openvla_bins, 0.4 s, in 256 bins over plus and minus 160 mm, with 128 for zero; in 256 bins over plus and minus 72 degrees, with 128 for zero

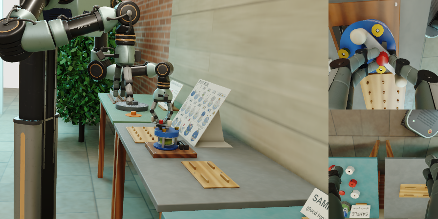R -118 -40 1146, -4 98 17, -30 -18 94, 126, tips 0 -75 146, 12 74 147, -12 74 147. L -14 48 1808, -7 98 18, -99 -4 -15, 13, tips 0 16 146, 12 -14 147, -12 -14 147. Base. Camera 519, 7 -98 -18

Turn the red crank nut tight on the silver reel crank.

128 128 128 128 128 128 255 128 128 128 128 128 128 128 128 128 129 129 127 133 56 115 38 128 130 128 128 126 128 128 126 128 128 128 128
